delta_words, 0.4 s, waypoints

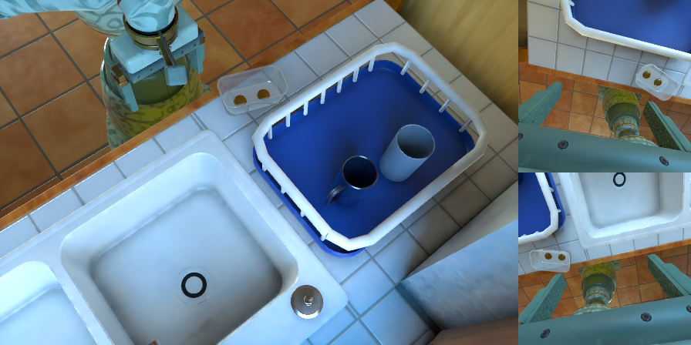R -108 634 418, 0 100 0, -79 0 -62, 110. L 229 674 722, 0 100 0, -79 0 -61, 110. Camera 1889, 6 92 39, 100 -6 0

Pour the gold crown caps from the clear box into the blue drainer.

R down 12 L down 12
